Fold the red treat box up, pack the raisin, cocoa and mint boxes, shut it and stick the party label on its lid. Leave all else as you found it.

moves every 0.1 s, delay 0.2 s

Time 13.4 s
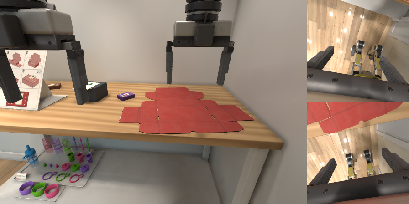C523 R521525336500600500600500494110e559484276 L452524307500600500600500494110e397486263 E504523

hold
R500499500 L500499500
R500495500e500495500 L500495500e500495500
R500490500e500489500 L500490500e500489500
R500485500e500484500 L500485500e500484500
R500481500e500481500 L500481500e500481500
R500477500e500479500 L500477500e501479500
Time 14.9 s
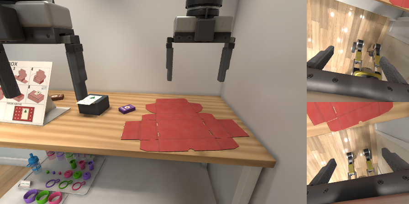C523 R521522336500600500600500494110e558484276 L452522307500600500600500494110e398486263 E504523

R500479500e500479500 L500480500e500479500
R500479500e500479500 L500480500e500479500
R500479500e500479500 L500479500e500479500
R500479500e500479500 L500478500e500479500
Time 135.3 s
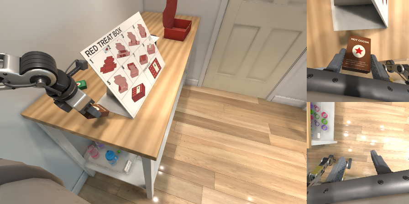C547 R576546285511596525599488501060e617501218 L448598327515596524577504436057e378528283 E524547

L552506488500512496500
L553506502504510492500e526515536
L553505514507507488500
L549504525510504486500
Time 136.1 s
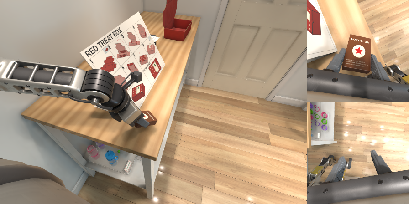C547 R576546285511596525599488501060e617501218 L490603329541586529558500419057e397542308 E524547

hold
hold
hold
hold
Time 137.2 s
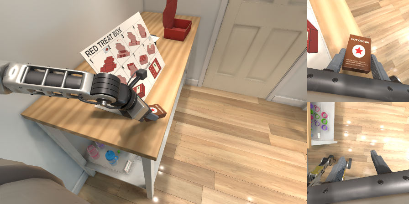C547 R576546285511596525599488501060e617501218 L494603333547582533558500419057e398543309 E524547

L498516500
L498520499
L498521499
L498522499
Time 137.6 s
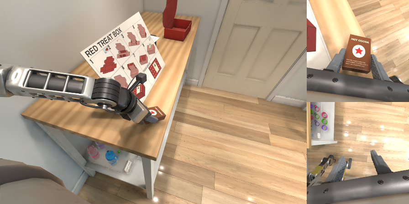C547 R576546285511596525599488501060e617501218 L493608333547582533558500419057e398545308 E524547

L499522500
L500517500
L500511501500500500517
L500505500
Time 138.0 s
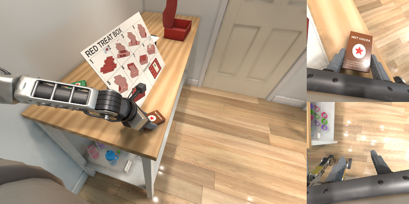C547 R576546285511596525599488501060e617501218 L493617333547582533558500419057e399548308 E524547

hold
hold
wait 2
L498487498
L495474494499499501500
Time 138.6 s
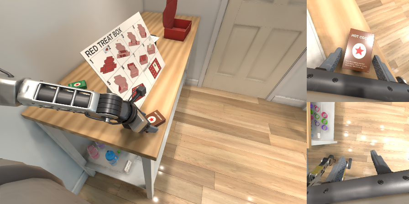C547 R576546285511596525599488501060e617501218 L493619333547582533558500418074e399549308 E524547

L490466485496499504500
L485466476493499507500
L482478471490499510500
L478491471488497511503
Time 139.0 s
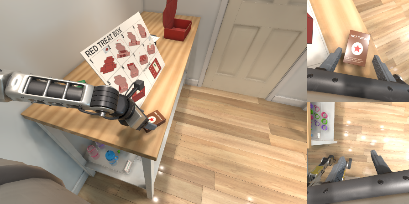C547 R576546285511596525599488501060e617501218 L489607328543585530559499419074e395543306 E524547

L469498480488493510500
R498501501500500500503 L460500491490489508504
R489507506500498500500 L454500504494485505500
R479515513500495501507 L451499514497483503503
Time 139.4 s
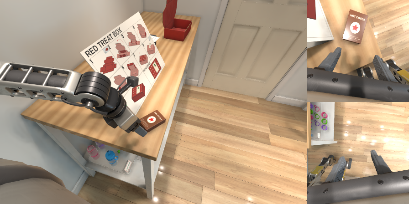C547 R576546285511596525599489501060e617501218 L478603318529594518565495424081e390538302 E524547

R470522520500493502500 L450499521499482501500
R464527524501492502506 L451498523500482500504
R460529525501492502500e485498542 L452498524501482500500
R459529526501491502505e482500543 L453498525501483500504
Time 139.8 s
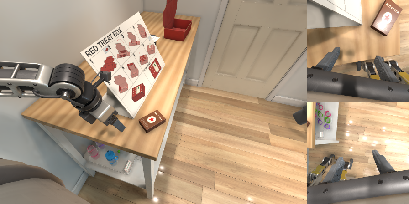C547 R565553292507596526599490509074e614500232 L457602325521596521583494444088e380530286 E524547

R460529526501491502500e480505543 L452498524501483500500e491493474
R460529526501491502506e479509542 L452498524501482500503
R460529525501491502500e477511540 L453498524501482499500
R460529525501491502505e475514538 L453499526500482500503
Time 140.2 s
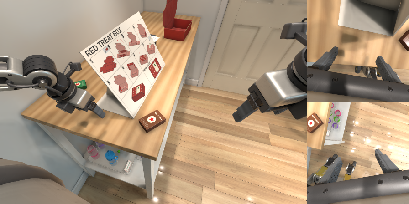C547 R548566303501596527597493522085e605502251 L436601335515595526594495467095e375525275 E524547

R460529526501491503500e472516536 L457500529500482500500
R460528526501491503506e471518533 L461500533500482501503
R460528526501491502500 L466501538499483501500
R460529526501491502505 L472502542498483501500
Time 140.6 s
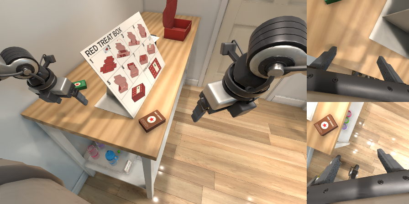C547 R532577312495596527594495533090e596506263 L418601345509595529599494491098e375525273 E524547

R460529526502491502500 L479503546498483502500
R461529526502491502506 L485504548497483502504
R461529526501491502500 L491504550497484502500
R462528525501492502503 L494504549496486502500
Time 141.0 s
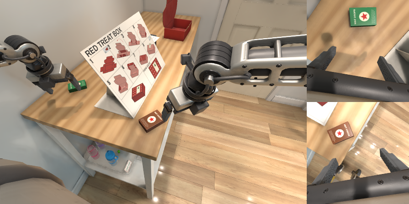C547 R515590323488595527589498546101e582516276 L405602363500596528598496517101e378529284 E524547

R469522520501493502500 L496504541497489502500
R478516515501495501500 L498503529498492501500
R489508508 L500500515500495501500
hold
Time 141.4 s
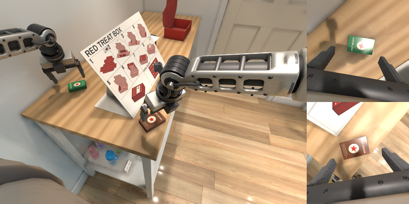C547 R498601333482595526583500556110e567528282 L402604383492597521593499538105e390535302 E524547

hold
hold
R500500501
hold
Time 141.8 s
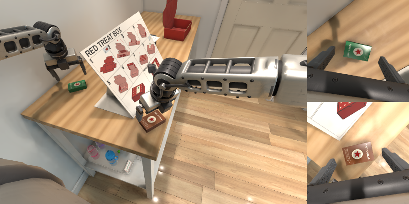C547 R495603335482595527582500558110e563530283 L402604387491597521591500542105e394536306 E524547

R499505500 L500506499
R499514499500499500500 L501515499
R498524499 L502524499500500500497
R498530500 L502529499
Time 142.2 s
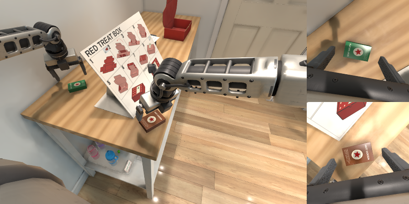C547 R495604335482595527582500558110e563530283 L402605387491597521591500542105e393537306 E524547

R499528500500500500497 L501528499500500500497
R500521500 L500522500
R500513500 L501513500500500500497
hold
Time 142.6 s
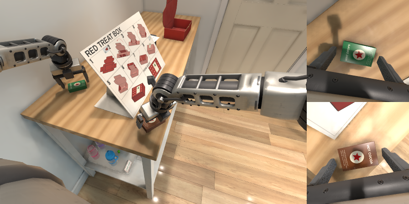C547 R495617335482595527581500558107e560538283 L403617386491597521591500542099e396541308 E524547

hold
R500500500500500500497 L500500500500500500497
hold
R500500500500500500497 L500500500500500500497
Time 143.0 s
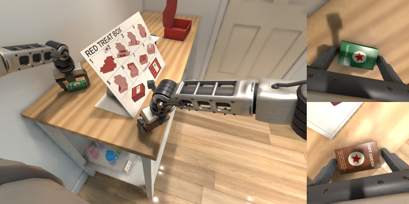C547 R495619335481595527581500558107e560539283 L403619386491597521591500542096e396542308 E524547

hold
R500499500500500500497 L500500500500500500497
hold
R500500500500500500497 L500500500500500500497
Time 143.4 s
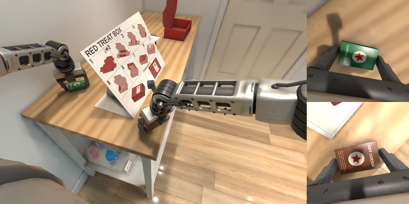C547 R495619335481595527581500558098e560539283 L403619386491597521591500542087e396542308 E524547

hold
R500500500500500500497 L500500500500500500497
hold
R500500500500500500497 L500500500500500500497
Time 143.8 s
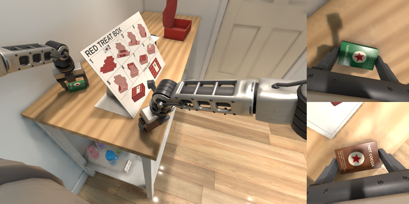C547 R495619335482595527581500558095e560539283 L403619386491597521591500542084e396542308 E524547

hold
R500500500500500500497 L500500500500500500497
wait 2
R500500500500500500497
hold
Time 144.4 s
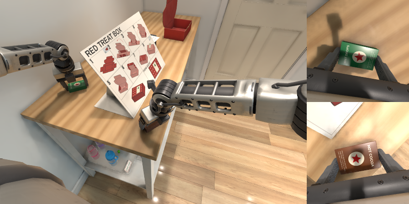C547 R495619335481595526581500558088e560539283 L403619386491597521591500542079e396542308 E524547

hold
hold
hold
R501500500
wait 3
R500489500 L500486499
R501477500500501500500 L501471499
R505467497500502501500 L503457500500502500500
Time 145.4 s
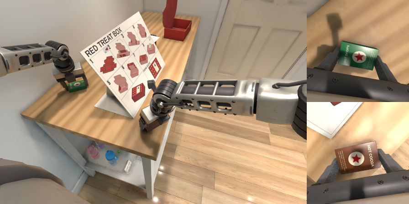C547 R495619335482595526581500558088e560539283 L403619386491597520591500542079e396542308 E524547

R512463493500504500500 L506450501499504500500
R520465490500507500500 L508446504499505500500e497483498
R527472487500510500500 L509446506499506499500e501484502
R534481484500512500500 L510447508499507499500
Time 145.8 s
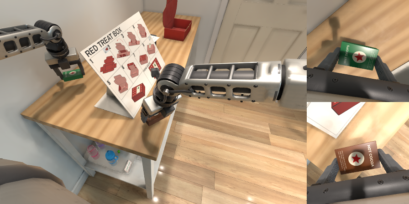C547 R500603332483595528585500553088e568528282 L405597387492598520593500537079e393534306 E524547

R537487482500513500500 L513449509500508500500
R538490481499514500500e531483484 L516449507501509500500
R538491481499514500500e528483483 L519450505502509500500
R538492481500514500500e529487481 L523451501504508501500
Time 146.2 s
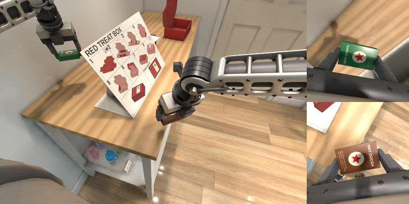C547 R515596325488594531593500536088e582520276 L410574390495598521597499526079e396529309 E524547

R539492481500514500500 L527453498506507501500
R539492481500515500500 L530455495508507501500
R538492480499515500500 L532457492508507501500
R538492480499514500500 L534460488508506501500
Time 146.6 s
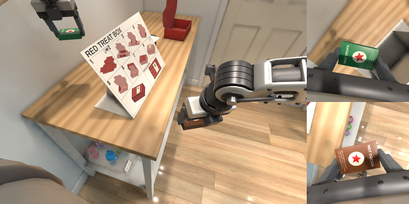C547 R532592317495594533599500514088e595515267 L422553390497595530599499514079e397524310 E524547

R539492480500514499500 L537464485508506500500
R538492481500514499500 L540472480507507500500
R538492481500514500500 L542479476505507501500
R538491480500514500500e520494467 L543488472502507501500
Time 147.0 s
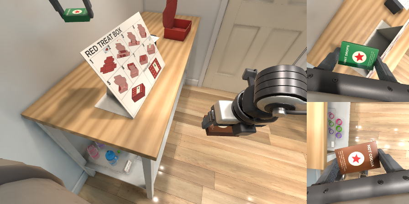C547 R549589308502594533600500493088e606513255 L438538383499591542600499504079e398521310 E524547

R537492481499513500500e517493467 L544496469500507500500
R530493485499511500500e514498472 L542504467498507500500
R522496489500508500500e510502479 L541510465497507500500
R511498494500504499500e505500490 L541513465496507501500
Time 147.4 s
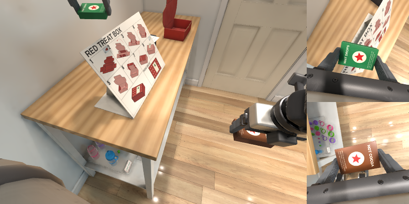C547 R565585300508595531596500474088e614511241 L456535370502590543600500494079e401519313 E524547

R503499498e500500499 L540514465496507501500
Re499499501 L539515465496507500500e515497510
R500500501500500500500 L539515464496506500500e517496510
R500500500 L540514464496506500500
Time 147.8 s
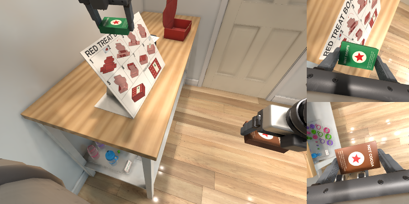C547 R567584299510595531595500470088e615511238 L474541354506593537599501484079e407519317 E524547

L540514464496507501500
L539514464496507501500
L538514466496506500500
L531511472497505500500
